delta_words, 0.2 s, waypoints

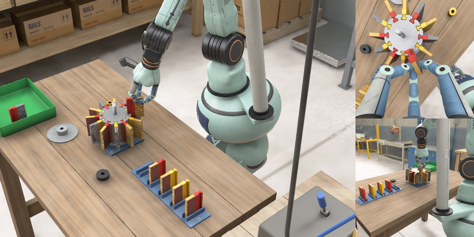R -134 953 1383, -28 96 7, 72 17 67, 7, tips 0 -11 145, 15 8 147, -7 0 144. Base. Camera 1120, 0 60 80, 100 0 0

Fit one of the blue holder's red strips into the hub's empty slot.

R down 29 away 1 close 7t500505497i486490491m512500494 B500500500
